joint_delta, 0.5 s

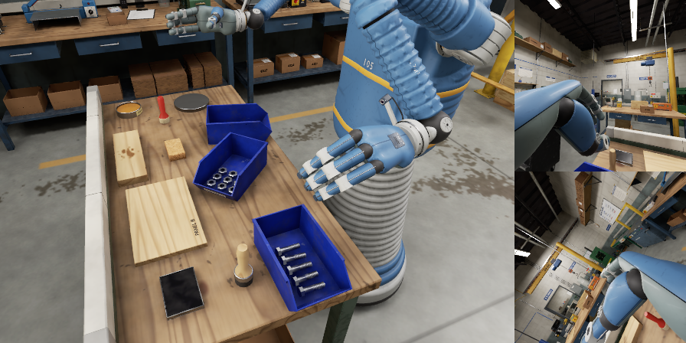R joints 96 91 68 129 -31 36 25, 684 -426 408, 73 68 4, 68 -73 0, 154, tips 26 -17 196, 37 167 198, 7 168 200, -22 169 194. L joints 121 -9 -40 141 -10 102 69, 613 463 294, 78 -21 -58, -59 -53 -61, 44, tips 26 -40 198, 37 -109 200, 7 -111 200, -22 -111 194. Torso joints 384. Camera 945 970 775, -28 -73 -62, -93 36 0

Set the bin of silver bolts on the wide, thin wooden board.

R499498500501501505499500t500500500i500500500m500500500r500500500 L508489465497400436297501t500501500i500500500m500500500r500500500
